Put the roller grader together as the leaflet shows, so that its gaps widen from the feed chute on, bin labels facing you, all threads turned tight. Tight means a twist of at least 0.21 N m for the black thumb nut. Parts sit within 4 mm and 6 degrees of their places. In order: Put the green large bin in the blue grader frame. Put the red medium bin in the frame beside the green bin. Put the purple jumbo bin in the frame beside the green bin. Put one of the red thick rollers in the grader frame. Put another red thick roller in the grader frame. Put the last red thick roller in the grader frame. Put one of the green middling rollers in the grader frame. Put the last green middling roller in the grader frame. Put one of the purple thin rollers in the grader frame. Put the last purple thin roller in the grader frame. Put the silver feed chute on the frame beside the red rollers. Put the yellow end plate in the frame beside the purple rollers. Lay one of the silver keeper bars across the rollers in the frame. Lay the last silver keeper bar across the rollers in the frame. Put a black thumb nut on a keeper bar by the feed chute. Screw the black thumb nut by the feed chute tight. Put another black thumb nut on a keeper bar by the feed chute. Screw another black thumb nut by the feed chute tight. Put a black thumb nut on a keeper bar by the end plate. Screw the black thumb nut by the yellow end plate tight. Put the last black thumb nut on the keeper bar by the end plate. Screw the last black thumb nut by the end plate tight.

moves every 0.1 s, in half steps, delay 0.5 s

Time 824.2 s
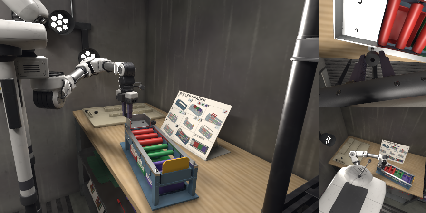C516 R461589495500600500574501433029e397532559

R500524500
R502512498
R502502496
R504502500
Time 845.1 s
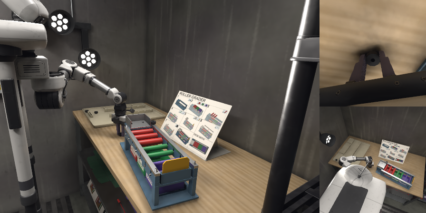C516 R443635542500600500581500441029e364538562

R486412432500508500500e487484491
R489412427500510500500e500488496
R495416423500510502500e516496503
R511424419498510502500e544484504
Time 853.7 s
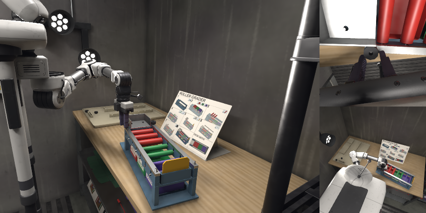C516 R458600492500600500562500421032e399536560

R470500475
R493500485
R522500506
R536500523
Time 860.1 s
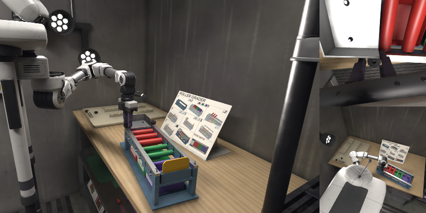C516 R460600495500600500562500421033e397536560

R528500529
R505502516
R476500494
R462500476
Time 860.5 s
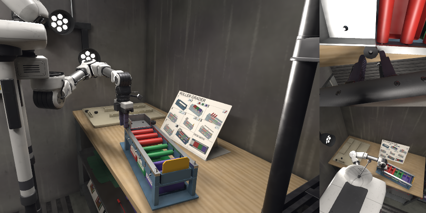C516 R458600492499600500562501421032e398535560

R470500475
R491500483
R518500504
R536500523
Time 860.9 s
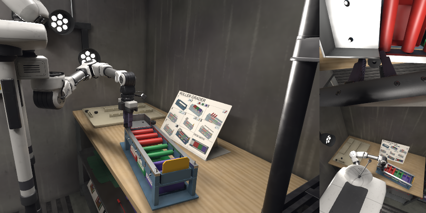C516 R460600495500600500562500421033e397536560

R528500529
R506502519
R476502494
R462500478e488500503
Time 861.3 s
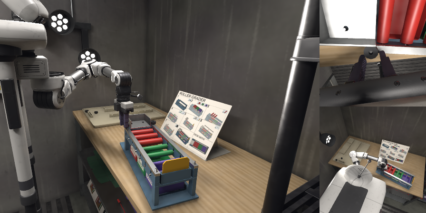C516 R458600492499600500562501421032e398535560

R468500481502488500500e496496500
R486502495500476502500
R498502502500470504500
R502502504500468502500
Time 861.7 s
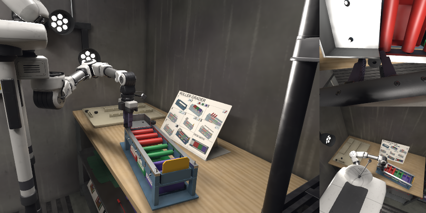C516 R460601495500600500562500421033e397536560

R505504507502468502500
R505504507502468502500
R507504507500466502500
R507502507500468500500
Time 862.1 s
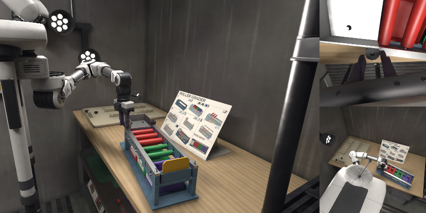C516 R457601492500600499572499430033e397535560

R504502504500480500500
hold
hold
R500500500500500500469
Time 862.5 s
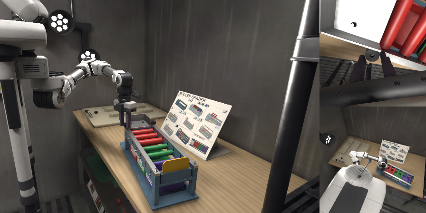C516 R459601493500600500586500449031e398532559

hold
hold
hold
R500500500500502500500
R498500500500516500500
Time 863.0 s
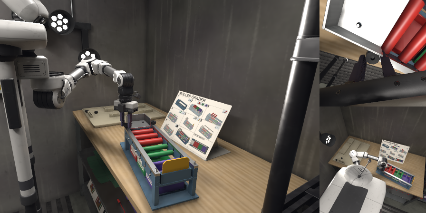C516 R459601494500600500590500456031e398531559

R498500500500532500500
R498500500500542500500
R498500502500542500500
R498500502502542500500
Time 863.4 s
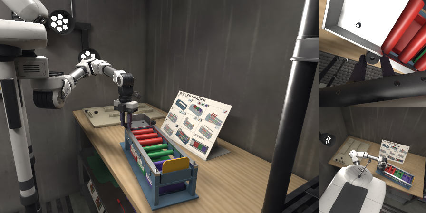C516 R459601494500600500590500456029e398531559

R498500502502542500500
R496500500500542500500
R496500500500540500500
R496500502500528502500
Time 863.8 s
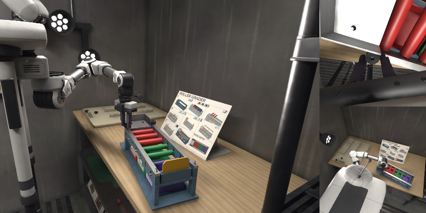C516 R459601494500600500576500435029e398534559

R498500502
hold
hold
R498500502500502500510
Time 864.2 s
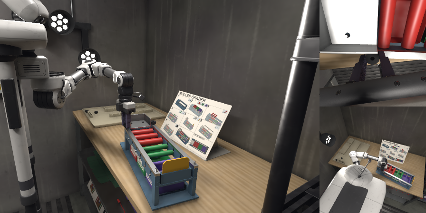C516 R459601494500600500555500417029e398536560

R498500502500502500505
hold
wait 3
R500480498e500500500
R500442500
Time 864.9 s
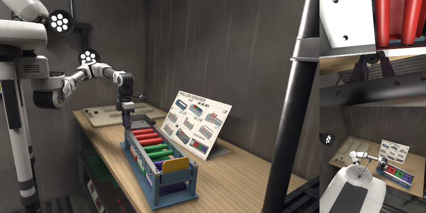C516 R459601494500600500551500414029e398537560

R493426513502496500503
R481436532502492498500
R467464557502488498500
R456490582502484498500
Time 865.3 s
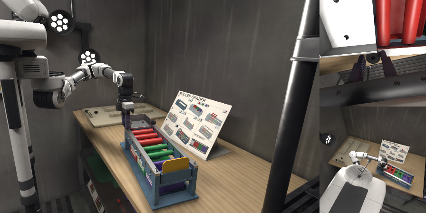C516 R459601494500600500550500414034e398537560

R449508596502480498500
R445512601504478496500
R443512601504478496500
R443512601504478498500e389532488
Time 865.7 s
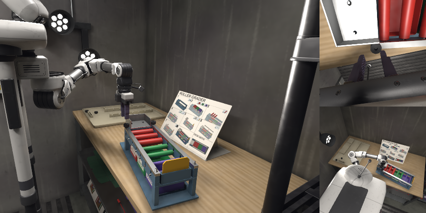C516 R456588498501600501554500416034e388532561

R444512603504478498500e395534482
R445512601504478498500
R445512601504480496500
R445514601506480497500
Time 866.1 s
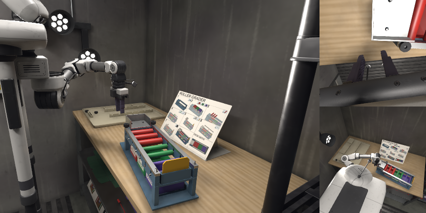C516 R446589518503600503565500424037e363538562

R445518601504478498500
R445520601504478498500
R445522601504478496500
R445522599506478497500
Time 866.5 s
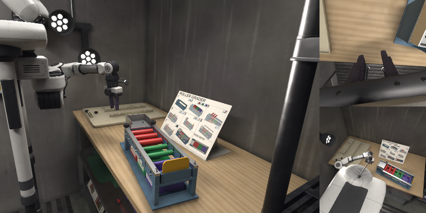C516 R434591539504600505576501435037e342544557

R445524599506478499500
R445526597506480501500
R447528598504480498500
R447530598506478499500e485526491
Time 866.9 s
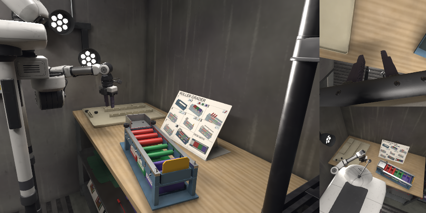C516 R423595561505599509585500447037e329549550

R445532599506478499500
R447536598506478501500
R447536598506478501500
R449536596506478499500
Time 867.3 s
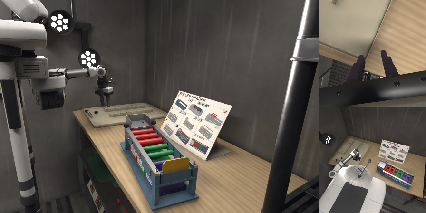C516 R411601581505599513592501461037e322553546

R447536596506478499500
R447538596506480499500
R449538598506480499500
R449538598506478499500
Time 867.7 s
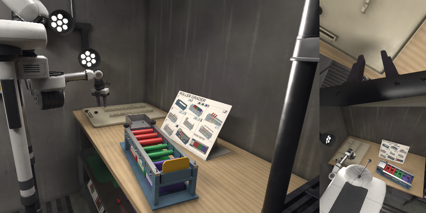C516 R400608602503598517597501476037e321558546

R449536596506478499500
R449536596506478499500
R461530575504484500500
R482516539502492500500
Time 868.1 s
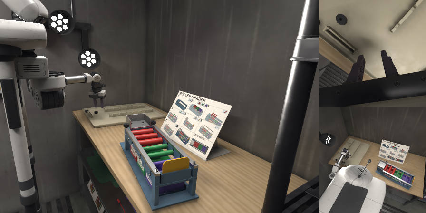C516 R388615622501598521600501491037e323562548

hold
hold
hold
hold
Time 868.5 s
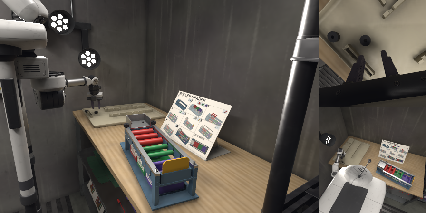C516 R377623642498597524600500507037e330565552

R502498500
R504498500
hold
hold
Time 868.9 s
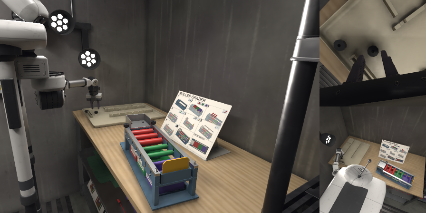C516 R376624645498597524600500509037e331565553

hold
R500516502500508500500
R498530504500514500500
R497536506
R499530506502504500500
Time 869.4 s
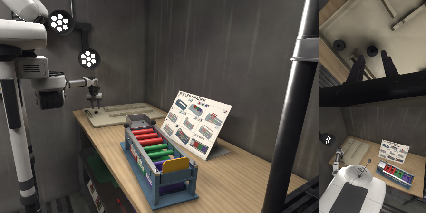C516 R377624645498597525600500509037e332565553

R499528506
R499526506
R500518504
hold
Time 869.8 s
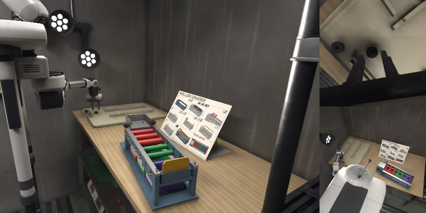C516 R376628645499597525600500503037e332568553

hold
R500498500500500500463
hold
hold
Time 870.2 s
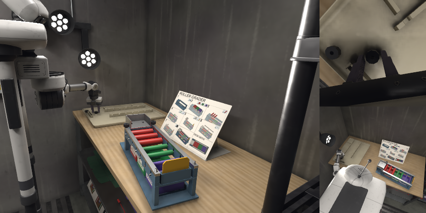C516 R376634647499597525600500502037e333570553

hold
hold
hold
hold
hold
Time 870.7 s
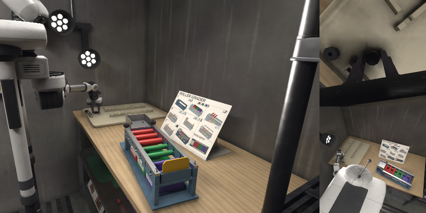C516 R376634647499597525600500502030e333570553

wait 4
R511468489
R527436472
R539428451500504500500
R546444436500510500500e475482486
R553458425498512500500e473486484
R558462415498512500500e475480484
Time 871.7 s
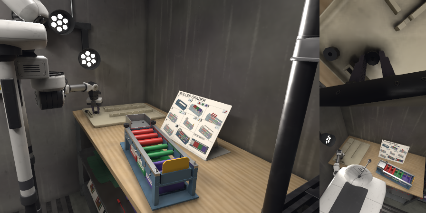C516 R377632646499597525600500502029e332569553

R561464409498514500500e479480486
R562460411500514500500e487482491
R560466411500512500500
R560466411498512500500
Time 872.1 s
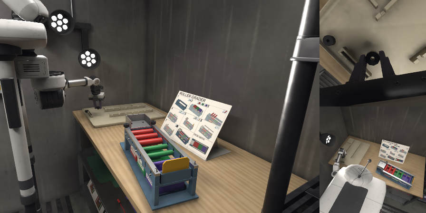C516 R386619634501597526600500497029e327564550

R561466409498514500500
R563464409498514500500
R562464411500514500500
R562464411500512500500
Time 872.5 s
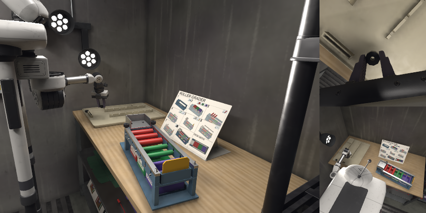C516 R399612615503597526599500488029e323560547

R560466411498512500500
R563464409498514500500
R563464409498514500500
R563464409500512500500
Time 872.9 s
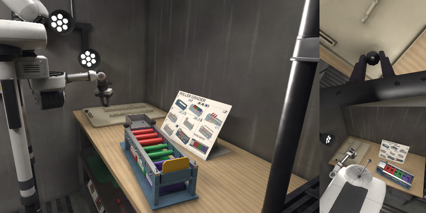C516 R411604596505597525598500478029e324555548

R562468411500512500500
R562470411500514500500
R563472409498514500500e562480528
R563474407498512500500
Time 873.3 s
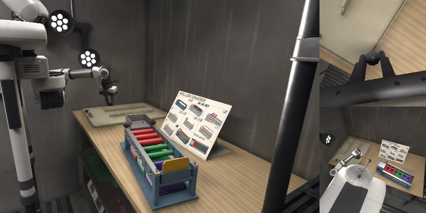C516 R424597577507597524595500469029e330550551

R563478407498512500500
R563482407500512500500
R563486405500512500500
R563488405498510500500
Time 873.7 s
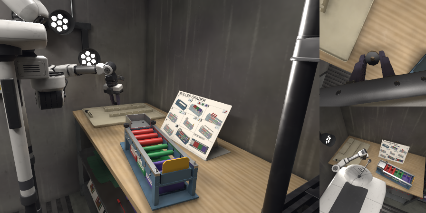C516 R437590558510597524592501461029e342544557

R565490406498510500500
R565494406498510500500e610478500
R563496405500510498500e613480492
R563500405500508498500
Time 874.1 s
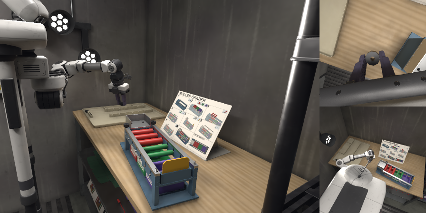C516 R449586539511597523588501453029e360537561

R563502405500508500500
R563504405498508500500
R563504405498510500500
R563504405498510500500e609492454
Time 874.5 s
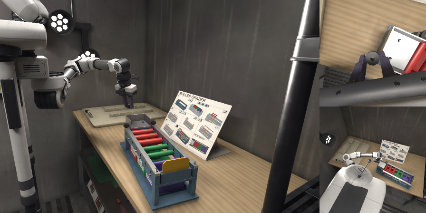C516 R463585519512597522585501447029e383531561

R563502403500508500500e607500452
R563504405500508498500e611530450
R563504405498508498500e605534445
R561506405498508500500e594518434
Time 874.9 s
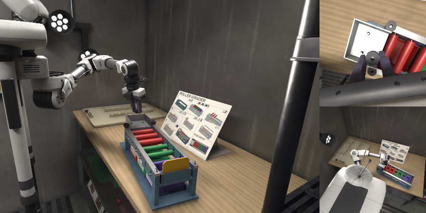C516 R476585499513597521582501442029e407527554

R561504405500510500500e583502425
R561502405500510498500e578504421
R563502407500508498500
R563504407500508500500
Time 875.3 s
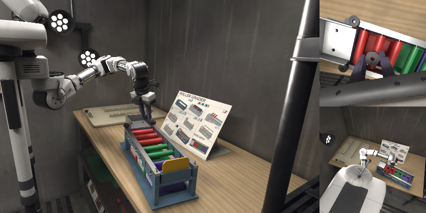C516 R489586479515597520578501437029e430530543

R563504405498510500500
R563504405498510500500
R563504405500508498500
R563506405500508498500
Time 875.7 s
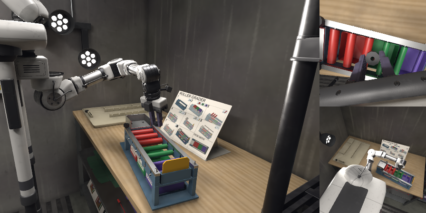C516 R502587459516597519574501433029e447531526

R563506407500508500500
R563506407498510500500
R563504407498510498500
R558504413500508498500
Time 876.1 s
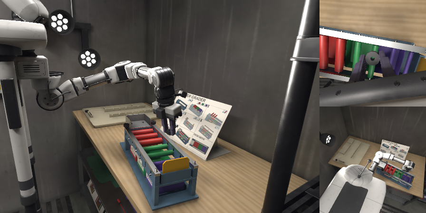C516 R515588439517597518570501428029e458533506

R537504445
hold
R504498502498502498500
hold
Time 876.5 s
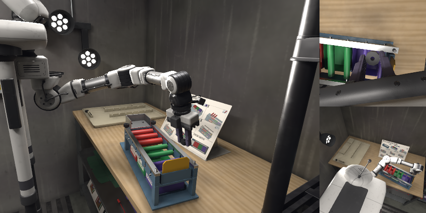C516 R528589419518597516565501424029e465537483

hold
R504518500
R506536503498498498500
R504540502
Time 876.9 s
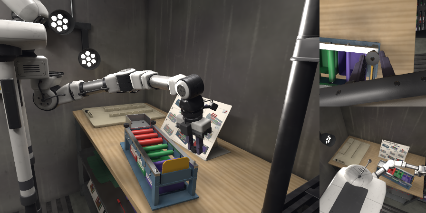C516 R532589412519597516563501422029e466539473

R502530502
R500520500
R500514498
R502508498
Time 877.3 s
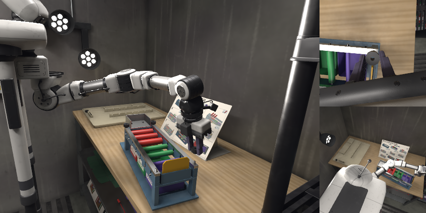C516 R533592412519597516563500423029e466540474

hold
R500502502
hold
R498502502
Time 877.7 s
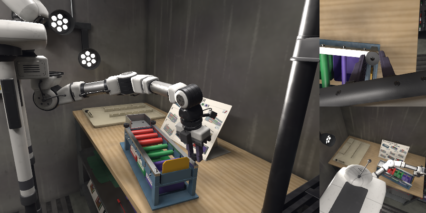C516 R533597412520597515563499423029e466542475

R498502500
R498504500
R500506500
hold
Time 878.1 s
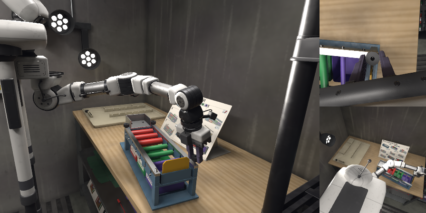C516 R533598412520597515563499423029e467543475

hold
R500514500
R500522500500502500500
R500522500500516500500
R500522498500532502500
R500518498500540502500
R502512500500538500500
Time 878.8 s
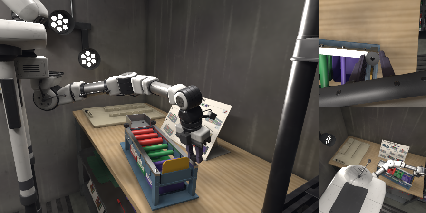C516 R533598412520597515563499423029e467543475

R504496500500524500500
R504488500
hold
hold
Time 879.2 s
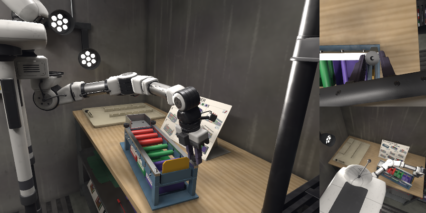C516 R533600412523597512548499412029e467544478

R504492502
R504496502500500498510
R504498502500500498503
R504498500498500502500
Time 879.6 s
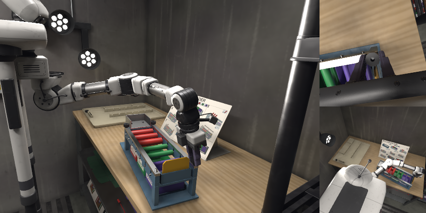C516 R533600412523597509539500408028e467544480

R502496500495502512500
R502496500490502525500
R500498500487502531500
R498498500489502531500
R498498500492502519500
hold
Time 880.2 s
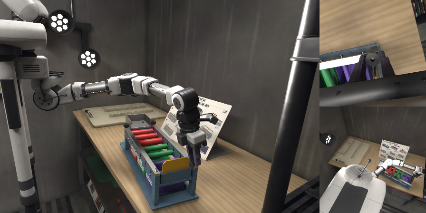C516 R533600412520598508538499408031e467544479

R500500500
R500498500500500500500
hold
R502500500
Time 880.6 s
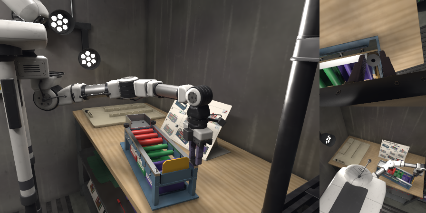C516 R533599412500600500537500407031e467548474

R511502507
R517502512
R488502501
R457500486
R462500480
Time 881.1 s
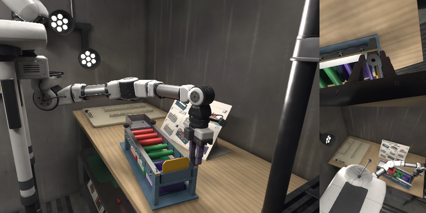C516 R533599412500600500537500407031e467548474

R489500485
R528500501
R551502517
R540502520
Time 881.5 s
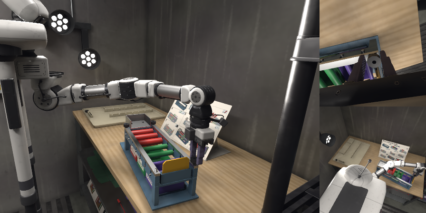C516 R531600411500600499537499407033e467547476

R509502513
R472500499
R449496483
R460496478
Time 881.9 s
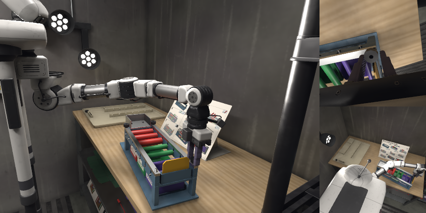C516 R534599412499600500537500407033e467548472

R489496485
R528500501
R553504517
R540504520
